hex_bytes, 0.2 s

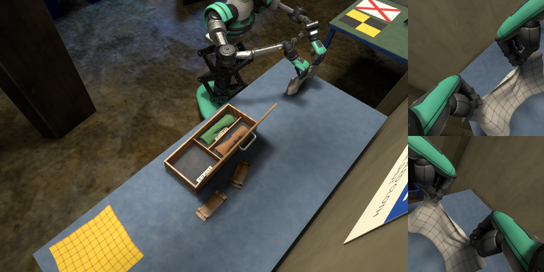R 601 1076 1193, 15 99 -2, 88 -15 -46, 0, tips 15 39 123, 21 48 125, 4 45 125, -12 47 122, -27 49 109. L 706 1078 1302, 2 99 -15, -50 14 85, 0, tips 12 -49 120, 21 -44 124, 2 -50 126, -13 -47 122, -28 -49 109. Base. Camera 2069, 2 82 57, 100 -2 0

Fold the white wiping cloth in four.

7F78457947C87F67FEFFF8008008008008008008008008008008008008008008008007A879083C7D980CFFF800800800800800800800800800800800800800800800800800800
